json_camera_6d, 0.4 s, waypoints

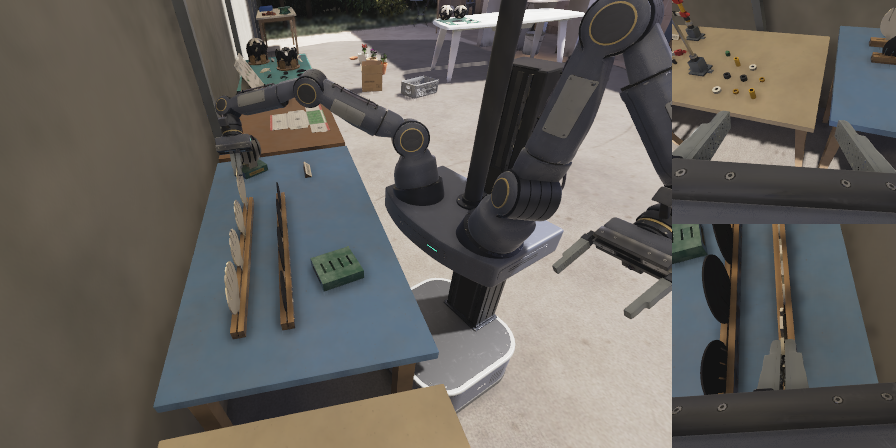R -328 -173 1120, 16 99 -7, -98 15 -9, 2. L 425 102 552, -76 65 2, -36 -44 82, 110. Base. Camera 694, -7 -79 -61
{"right": {"position": [-0.328, -0.173, 1.120], "rotation": [0.075, -0.081, -0.994, -0.985, 0.152, -0.086], "gripper": 0.002}, "left": {"position": [0.425, 0.102, 0.552], "rotation": [-0.546, -0.615, -0.569, -0.357, -0.444, 0.822], "gripper": 0.110}, "base": [0.000, 0.000, 0.000]}

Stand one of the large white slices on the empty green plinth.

{"right": {"position": [-0.314, -0.248, 1.046], "rotation": [0.090, -0.082, -0.993, -0.981, 0.165, -0.103], "gripper": 0.000}, "left": {"position": [0.425, 0.102, 0.551], "rotation": [-0.545, -0.615, -0.570, -0.357, -0.444, 0.822], "gripper": 0.110}, "base": [0.000, 0.000, 0.000]}
